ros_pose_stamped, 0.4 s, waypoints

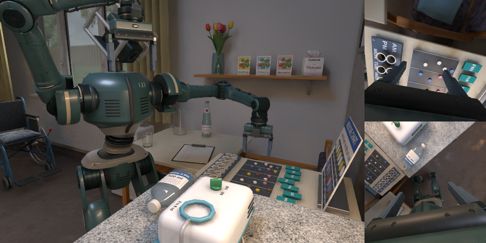R 346 -63 1284, 0 0 -100, 0 -100 0, 110. L 364 482 924, -1 1 -100, 89 45 -1, 92. Base. Camera 999 -333 1287, -81 54 -23, 56 83 0
right_pose: {position: {x: 0.3465, y: -0.0634, z: 1.2844}, orientation: {x: -1.000, y: 0.000, z: 0.000, w: 0.001}}
right_gripper: {position: 0.1100}
left_pose: {position: {x: 0.3639, y: 0.4817, z: 0.9236}, orientation: {x: -0.524, y: -0.852, z: 0.000, w: 0.008}}
left_gripper: {position: 0.0916}
base: {forward: 0.0000, left: 0.0000, turn_left: 0.000}

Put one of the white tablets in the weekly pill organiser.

right_pose: {position: {x: 0.3467, y: -0.0635, z: 1.2843}, orientation: {x: -1.000, y: 0.000, z: 0.000, w: 0.001}}
left_pose: {position: {x: 0.3632, y: 0.4821, z: 0.9172}, orientation: {x: -0.524, y: -0.852, z: 0.002, w: 0.006}}
left_gripper: {position: 0.0336}
base: {forward: -0.0002, left: 0.0000, turn_left: 0.000}
